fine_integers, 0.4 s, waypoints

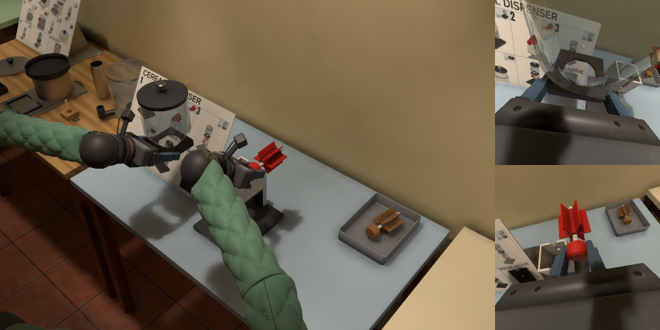R 704 -544 260, 75 -35 -56, -42 -91 0, 32. L 723 -283 256, 79 -35 -50, -41 -91 0, 90. Base. Camera -225 -850 1117, 72 25 -65, 31 -95 -2
70360,-54411,26034,25492,-5568,13553,3224,72271,-28320,25610,24977,-5386,14416,8993,0,0,0

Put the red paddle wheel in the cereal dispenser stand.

69549,-49065,24712,25444,-5701,13619,2034,72242,-28282,25703,24934,-5375,14471,7400,3,-5,-2
